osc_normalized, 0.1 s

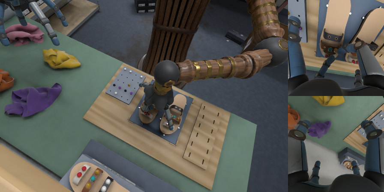R 555 -607 350, 28 1 -96, 47 87 14, 195, tips 0 -110 179, 109 0 179, 0 109 179, -109 0 179. L 693 -114 101, 1 0 -100, -64 77 0, 18, tips 0 19 162, 132 0 168, 0 -19 162, -132 0 168. Camera 945 -174 743, -42 0 -91, -13 99 6

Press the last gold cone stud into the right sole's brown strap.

[0.000, 0.000, 0.000, 0.000, 0.000, 0.000, -1.00, 0.000, 0.000, 0.000, 0.000, 0.000, 0.000, 0.000, 0.000, 0.000, 0.000, 0.000, 0.000, -0.010, -0.008, 0.024, -0.001, -0.001, 0.055, 0.79, 0.000, 0.000, 0.000, 0.010, 0.000, -0.010, 0.000, 0.000, 0.000, -0.017, 0.000, -0.011]
